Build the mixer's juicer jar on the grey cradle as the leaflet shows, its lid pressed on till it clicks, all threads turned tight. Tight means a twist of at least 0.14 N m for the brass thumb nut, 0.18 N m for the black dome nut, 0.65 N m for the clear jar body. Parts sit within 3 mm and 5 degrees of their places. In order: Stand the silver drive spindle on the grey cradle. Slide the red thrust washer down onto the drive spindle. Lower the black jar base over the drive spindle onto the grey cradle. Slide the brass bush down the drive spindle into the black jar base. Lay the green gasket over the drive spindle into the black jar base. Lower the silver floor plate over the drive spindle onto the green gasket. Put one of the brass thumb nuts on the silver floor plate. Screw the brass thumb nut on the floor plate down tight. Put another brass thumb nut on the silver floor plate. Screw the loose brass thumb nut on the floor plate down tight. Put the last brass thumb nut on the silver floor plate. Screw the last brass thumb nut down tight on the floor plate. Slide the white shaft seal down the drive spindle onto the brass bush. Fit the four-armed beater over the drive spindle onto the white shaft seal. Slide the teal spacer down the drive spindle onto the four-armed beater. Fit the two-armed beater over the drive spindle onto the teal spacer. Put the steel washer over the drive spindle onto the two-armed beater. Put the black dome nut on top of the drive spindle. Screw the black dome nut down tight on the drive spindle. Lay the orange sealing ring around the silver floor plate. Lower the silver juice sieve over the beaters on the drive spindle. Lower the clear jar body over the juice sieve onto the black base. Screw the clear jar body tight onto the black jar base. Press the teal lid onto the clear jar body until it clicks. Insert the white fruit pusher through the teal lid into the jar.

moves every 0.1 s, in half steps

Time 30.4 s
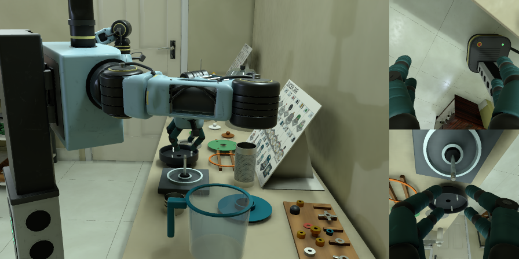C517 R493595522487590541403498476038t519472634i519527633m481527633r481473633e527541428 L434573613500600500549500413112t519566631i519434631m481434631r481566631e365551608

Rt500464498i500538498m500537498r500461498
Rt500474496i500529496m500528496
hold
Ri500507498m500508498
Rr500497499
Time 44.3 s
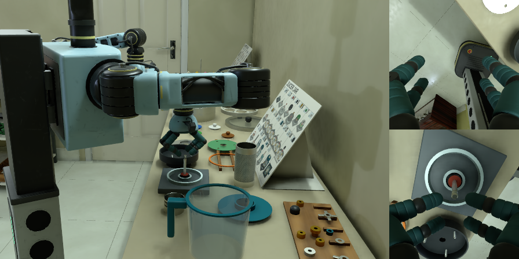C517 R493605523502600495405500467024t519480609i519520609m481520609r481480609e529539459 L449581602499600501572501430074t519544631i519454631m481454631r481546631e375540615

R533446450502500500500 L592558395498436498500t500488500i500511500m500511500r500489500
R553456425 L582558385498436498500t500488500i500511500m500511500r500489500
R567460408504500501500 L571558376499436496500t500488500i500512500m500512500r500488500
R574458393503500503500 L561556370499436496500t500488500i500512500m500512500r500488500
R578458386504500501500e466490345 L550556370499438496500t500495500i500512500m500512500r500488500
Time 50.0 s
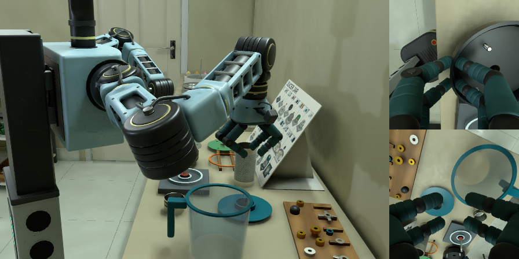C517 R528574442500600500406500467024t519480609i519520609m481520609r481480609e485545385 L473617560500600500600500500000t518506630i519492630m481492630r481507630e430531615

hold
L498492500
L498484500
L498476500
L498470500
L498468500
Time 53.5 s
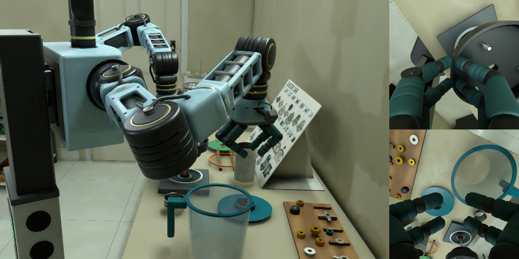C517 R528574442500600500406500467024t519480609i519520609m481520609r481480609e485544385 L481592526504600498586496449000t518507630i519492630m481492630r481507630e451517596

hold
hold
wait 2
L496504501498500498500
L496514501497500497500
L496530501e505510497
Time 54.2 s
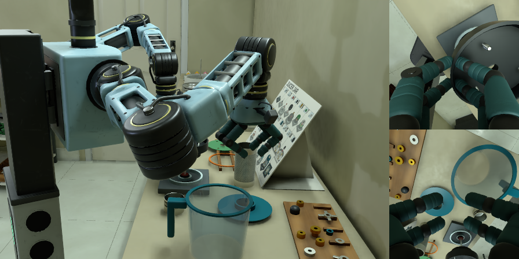C517 R528574442500600500406500467024t519480609i519520609m481520609r481480609e485544385 L481593527505600498586495449000t518507630i519492630m481492630r481507630e451518597

L496544501e509514496
L496556499
L496564499
L498560500
L498550502
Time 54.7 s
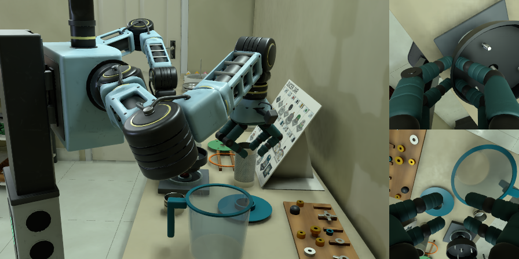C517 R528574442500600500406500467024t519480609i519520609m481520609r481480609e485545385 L481604527505600497586494450000t518507630i519492630m481492630r481507630e453522596

L498536502
L496526501
L496520499
L498516502
L498510502
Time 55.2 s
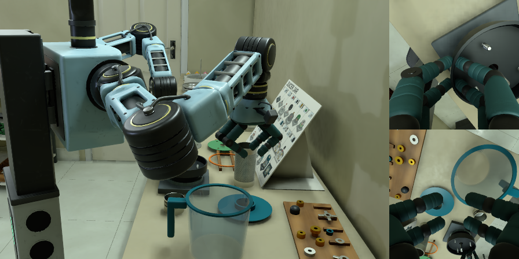C517 R528574442500600500406500467024t519480609i519520609m481520609r481480609e485545385 L480610527505600497586494449000t518507630i519492630m481492630r481507630e455525595

hold
hold
Li499533476m499533476r499468476
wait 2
L498504500
L498510500
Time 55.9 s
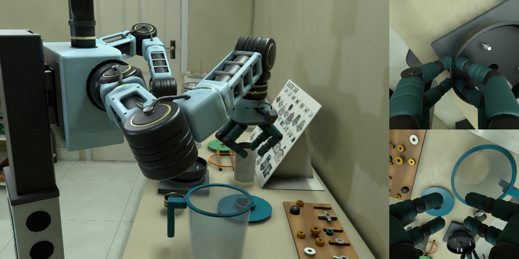C517 R528574442500600500406500467024t519480609i519520609m481520609r481480609e485545385 L481611527505600497586494450000t518507630i519492630m481492630r481507630e455526595

L498510502
L498506502t501483491i499526484m499526484r499474484
Lt500494498i500510496m500510496r500491496
Lt500501500i500499500m500499500r500501500
Lt500503500i500497500m500497500r500503500
Lt500504500i500495500m500495500r500504500
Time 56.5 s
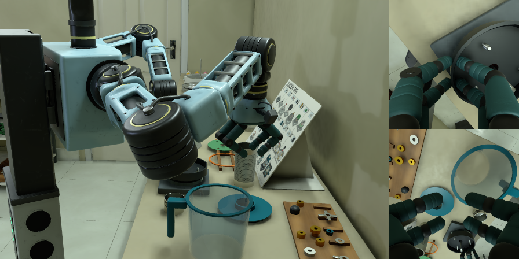C517 R528574442500600500406500467024t519480609i519520609m481520609r481480609e485545385 L481612527505600497586494450003t518509631i519490631m481490631r481510631e455526595

Lt500510500i500490500m500490500r500510500
Lt500510500r500510500
Lt500506500i500495500m500495500r500506500
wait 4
Rt500498502i500501502m500502502r500498502
Rt500489513i500511513m500511513r500489513
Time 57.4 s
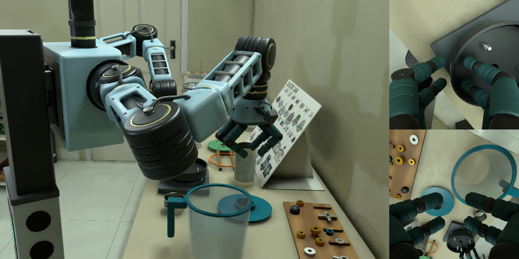C517 R528574442500600500406500467024t519480609i519520609m481520609r481480609e485545385 L481612527505600497586494450022t518519631i519481631m481481631r481519631e455526595

Rt500474520i500528521m500528521r500472521
Rt500464518i500539519m500539519r500461519
Rt500466509i500534510m500534510r500466510
Ri500520503m500519503r500480503
Ri500511500m500510500r500489500
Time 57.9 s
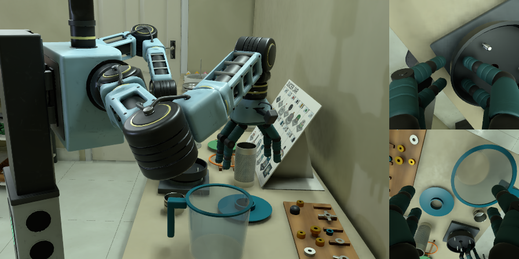C517 R528574442500600500406500467109t519436631i519561631m481561632r481439632e485545385 L481612527505600497586494450022t518519631i519481631m481481631r481519631e455526595

Ri500505500
hold
R505504503500504500500t500512500i500488500m500489500r500511500 L498490502
R522512505502512500500i500488500 L498472502
R543526509502524500500t500511499i500489499m500490499r500510499 L498448502
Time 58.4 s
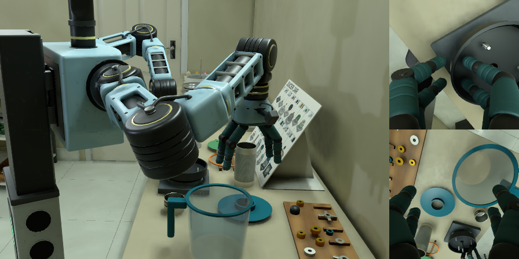C517 R530575443500600500405500469098t519443632i519558632m481558632r481442632e485544385 L481611527505600497586494450022t518519631i519481631m481481631r481519631e455526595

R566538514504538501500t500510499i500490499m500491499r500509499 L498426502
R586550518506548501500t500512500i500489500m500490499r500510499 L494424511
R604560522506558499500t500513500i500488500m500489500r500511500 L490434527
R614568522507564497500t500513500i500488500m500488500r500511500 L484450554502500502500
R620570524507566497500t500512500i500488500m500488500r500512500 L478460583503502505500e427482556
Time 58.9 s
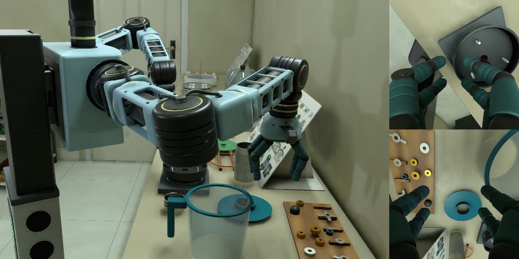C517 R545584446499600504400499497069t519459631i519544631m481545631r481454631e495542390 L480599529506600497586493450022t518519631i519481631m481481631r481519631e448520600

R620572524507566495500t500511500i500488500m500488500r500511500 L473464609
R620572524508566493500t500505500i500489500m500488500r500512500 L469466626503500505500
R606576521506560493500t500504500i500495500m500495500r500505500 L463466635503500505500
R586582516506550493500i500496500m500495500r500505500 L458466640503500505500
R559580511503534495500i500497499m500497499r500503499 L450466639505500505500
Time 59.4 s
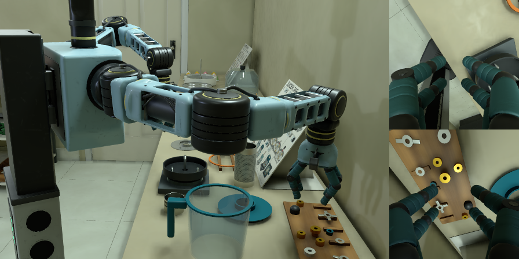C517 R570601451502600508410498543043t519471631i519530631m481531631r481468631e508541399 L474590555503600498586496449021t518519631i519481631m481481631r481519631e425521614

R533570507501520494500t500506499i500491498m500491498r500509498e522506521 L443466635
R514554503t500502500i500497500m500497500r500503500e514504511 L433464631503500505500
R504538501501504496500t500499500i500501500m500501500e509500506 L424466627503500505500
R500522500i500503501m500503501r500498501 L415466621
L410468616
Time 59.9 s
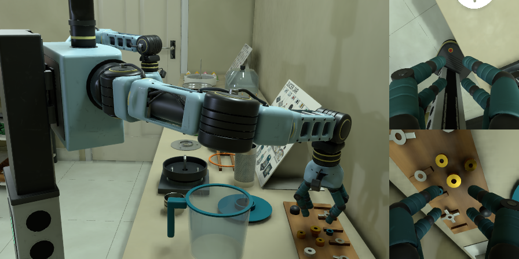C517 R575612451505600509414500551038t519473631i519527631m481527631r481473631e511542402 L461583581502600499586498449021t518519631i519481631m481481631r481519631e393530619

L402468612
L399468609
L400470603
L406472594e419568456
R498500500 L419478581
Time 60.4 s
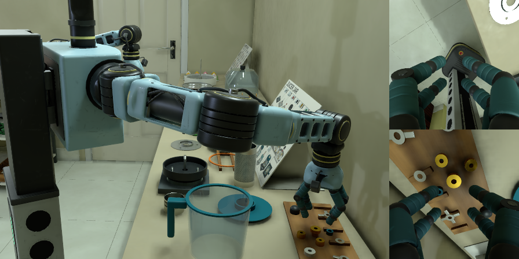C517 R575612452505599509414500551039t519472631i519528631m481528631r481472631e511542402 L442577603502600499586498449021t518519631i519481631m481481631r481519631e369545611

L436482562
L454488545
L467492530
L480494518e491500494
Le495492497
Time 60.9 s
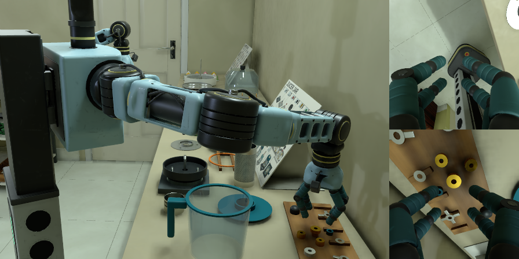C517 R575612452505599509414500551039t519472631i519528631m481528631r481472631e511543402 L433574612501600499586499449021t518519631i519481631m481481631r481519631e363551607

R498498500
hold
hold
hold
R498512500
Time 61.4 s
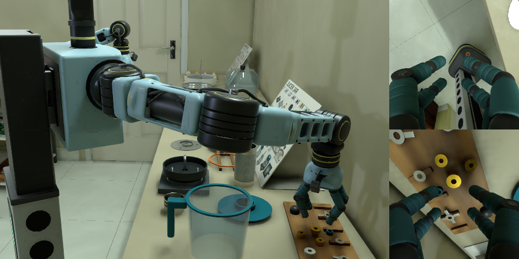C517 R575612452505599509414500551039t519472631i519528631m481528631r481472631e511542402 L433574613500600500586500449021t518519631i519481631m481481631r481519631e363550607

R498524500
R498534500 L498500500
R498534500
R498528500
R498522500
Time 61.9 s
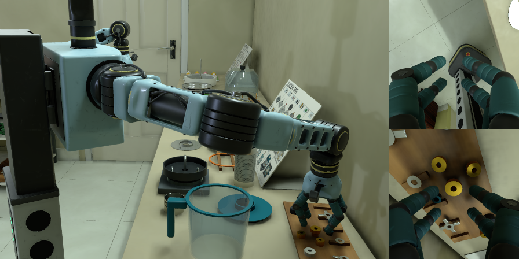C517 R575619452505600509414500551040t519472631i519528631m481528631r481472631e512544403 L433574613500600500586500449021t518519631i519481631m481481631r481519631e363550607

hold
hold
hold
Rt500505500i500495500m500495500r500505500
hold
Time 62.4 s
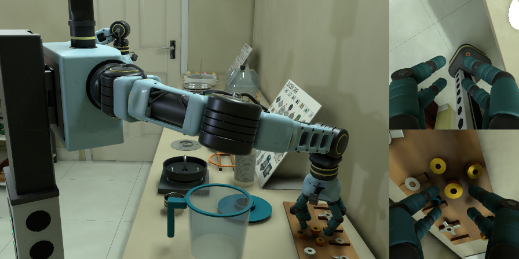C517 R575620452505599509414500551038t519473631i519527631m481527631r481473631e512544403 L433574613500600500586500449021t518519631i519481631m481481631r481519631e363550607

Ri500495500m500495500r500505500
Rt500505500i500495500m500495500r500505500
Ri500495500m500495500r500505500
Rt500504500i500495500m500495500r500505500
Rt500504500i500495500m500495500r500505500
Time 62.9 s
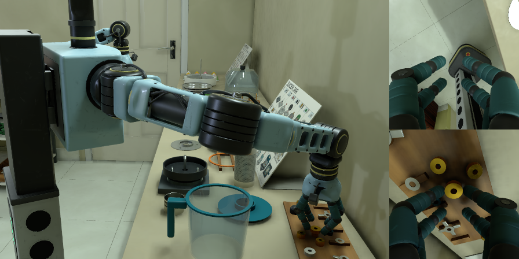C517 R575620452505599509414500551022t519481631i519519631m481519631r481481631e512544403 L433574613500600500586500449021t518519631i519481631m481481631r481519631e363550607

Rt500505500i500495500m500495500r500505500
Rt500499500i500500499m500495500r500505500
Rm500495500r500505500
Rm500495500r500505500
Rm500495500r500505500
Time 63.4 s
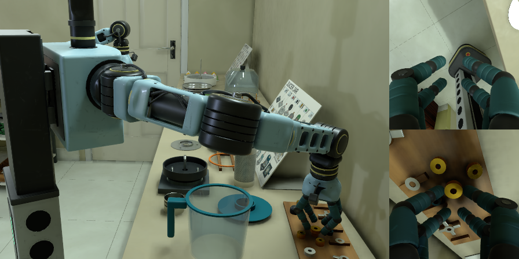C517 R575620452505599509414500551023t519480631i519519631m481512631r481488631e512544403 L433574613500600500586500449021t518519631i519481631m481481631r481519631e363550607

Ri500501501m500495500r500505500
Rm500495500r500505500
Rm500495500r500505500
Rt500503500i500496499m500497499r500503499
Rt500507498i500489497m500491496r500509496
